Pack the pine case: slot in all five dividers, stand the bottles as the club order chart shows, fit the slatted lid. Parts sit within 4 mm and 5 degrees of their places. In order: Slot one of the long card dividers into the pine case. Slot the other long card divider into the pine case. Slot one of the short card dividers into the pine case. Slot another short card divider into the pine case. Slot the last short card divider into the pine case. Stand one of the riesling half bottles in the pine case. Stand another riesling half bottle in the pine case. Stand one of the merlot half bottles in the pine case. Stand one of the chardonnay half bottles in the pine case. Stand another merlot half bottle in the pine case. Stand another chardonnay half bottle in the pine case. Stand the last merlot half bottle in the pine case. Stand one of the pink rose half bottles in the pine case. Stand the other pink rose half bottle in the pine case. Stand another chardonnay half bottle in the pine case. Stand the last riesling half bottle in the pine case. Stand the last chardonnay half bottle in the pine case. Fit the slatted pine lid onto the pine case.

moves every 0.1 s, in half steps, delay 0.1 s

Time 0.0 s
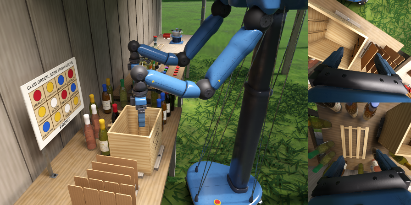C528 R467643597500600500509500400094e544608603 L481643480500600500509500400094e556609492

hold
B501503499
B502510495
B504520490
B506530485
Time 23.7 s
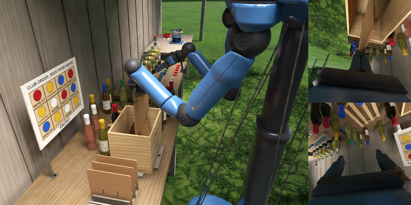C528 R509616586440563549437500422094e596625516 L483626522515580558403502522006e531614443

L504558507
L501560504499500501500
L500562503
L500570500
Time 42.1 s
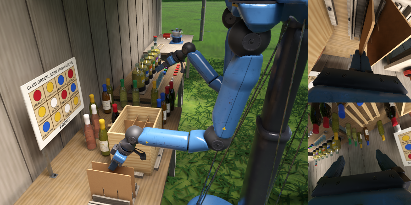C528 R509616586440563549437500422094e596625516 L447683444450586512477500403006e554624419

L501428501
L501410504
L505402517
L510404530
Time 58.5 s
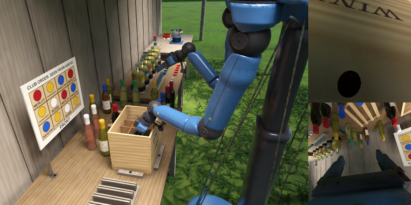C528 R509616586440563549437500422094e596625516 L468684498450586512478501403020e551622432

R496504496494502506460 L500476500
R493508490486506511460 L500450497
R492514486479510515460 L500428492
R489518480472514520500 L500414480499498501500
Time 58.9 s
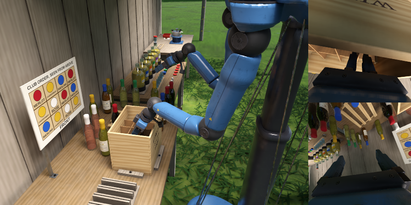C528 R508617585438563547435491425094e597624515 L468676498450586513478501403020e551623432

R483524474462518524500 L498410463500496503500
R481528469452522525465 L498416446501492504500
R478532463445526526500 L496428428501490507500
R476534462442528526500 L494440416500490508500
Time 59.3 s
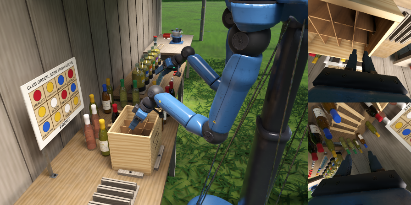C528 R504623579433564536429457444044e598624514 L468657488447584511482501402020e554623428

R476534462439528523500 L494450408500488508500
R476534462436528521500 L495458404501488510500
R478536463435530516500 L497460402500488511500
R478536463436530512500 L497460402498486510500
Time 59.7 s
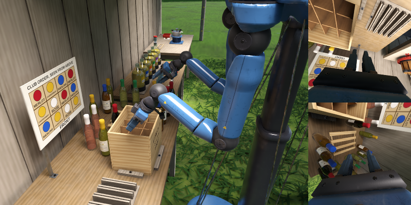C528 R499631570428566520431428489043e599624513 L467646468441580507490501401020e561625419

R476534462436530509500 L495462404498486510500
R476534462436530506500 L494462402500488511500
R478536463436532501500 L494462402500488511500
R478536463436532498500 L497460402498486510500
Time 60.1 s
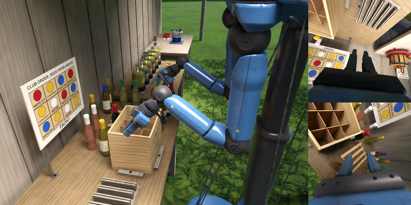C528 R494639562427568504439432540043e599624514 L466637446434575501499501400020e570625414

R479534464441530497500 L497460402498486510500
R482530467446528494500 L495460401498488510500
R485528470451526492500 L497460402498488510500
R488526473455524491500 L495462404498486510500
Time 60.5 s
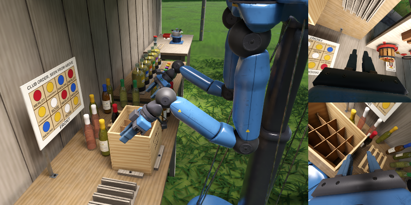C528 R489647554429570490451461578043e596625517 L465628424429570495508501400020e576624414

R489520477462520490500 L495462407497486508500
R489518480469518491500 L497462411497488508500
R490516484475514491500 L497468422497490508500
R493512487479512493500 L496474436499492507500
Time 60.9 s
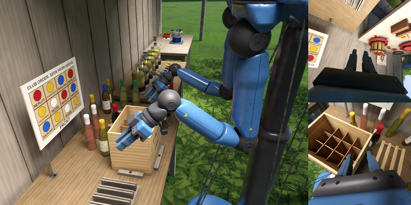C528 R487651550431571482461485591043e594625518 L465621406426566488517500401020e576624417

R494508491486508494500 L499482453499494504500
R496506493490506496500 L499486467497496503500
L499492482
R500500500497502500500 L500496492501498501500
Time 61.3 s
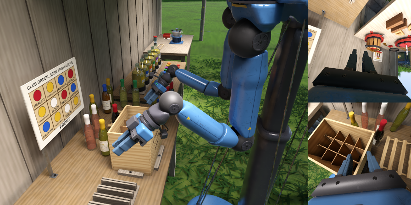C528 R486653547434571478467499595043e592625520 L464616394424563483521500402020e574624418

R500500500
hold
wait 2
B499498501
B497494504
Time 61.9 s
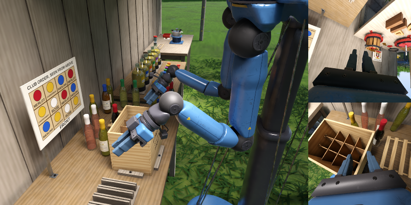C528 R486653547433571477468500595043e592625519 L464616394424562483522501402020e574625418

B495488507
B492481511
B490475515
B488470518
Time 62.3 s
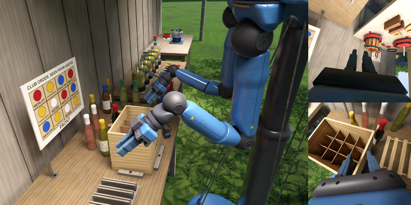C528 R487653548434571476466500594043e594625524 L468617394424563482524501403020e578625422

B486465521
B484461523
B483459525
B482457527
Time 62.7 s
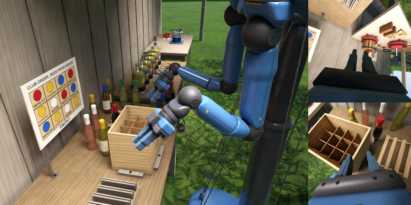C528 R491653555436571472460500592043e600625537 L483616401425562477530501405020e590625434

B482456528
B482455528
B482455527
L499500501 B483456526
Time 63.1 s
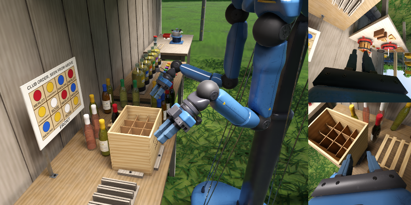C528 R496653564438571466452500588043e606625555 L501616409427562471538501407020e605625451

B484459525
B485463523
B486467520
B488472517
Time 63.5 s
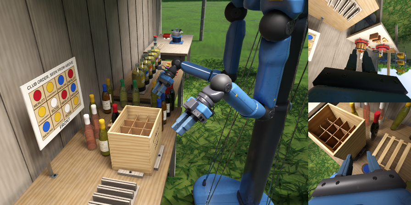C528 R500653573441571462446500584043e610625572 L517616419430562465545500411020e617625469

B490477514
B493482511
B495488507
B498495503
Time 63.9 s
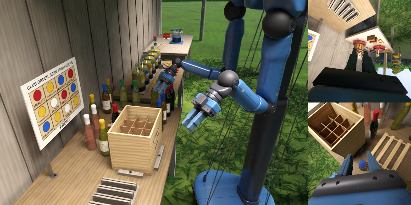C528 R502653578443571459442500581043e612625582 L526616425432562462549500413020e623625479

hold
hold
hold
hold
